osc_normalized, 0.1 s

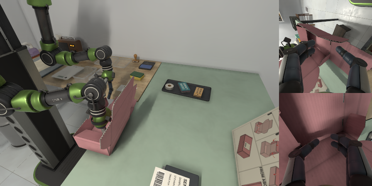R 516 -12 55, 10 46 -88, 2 88 47, 29, tips 0 -25 146, 12 21 146, -12 21 147. L 380 145 87, 19 -73 -66, 0 67 -74, 55, tips 0 37 146, 12 -35 147, -12 -36 147. Base. Camera 818 -401 588, -31 74 -59, 93 36 -4

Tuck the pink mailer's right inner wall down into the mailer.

[-0.003, 0.005, 0.000, 0.000, 0.000, 0.000, 0.55, 0.000, 0.010, -0.003, 0.000, 0.000, 0.000, 0.000, 0.000, 0.000, -0.001, 0.003, 0.000, 0.000, 0.000, 0.000, 0.12, 0.000, 0.000, 0.000, 0.000, 0.000, 0.000, 0.000, 0.000, 0.000, -0.004, 0.002, 0.001]
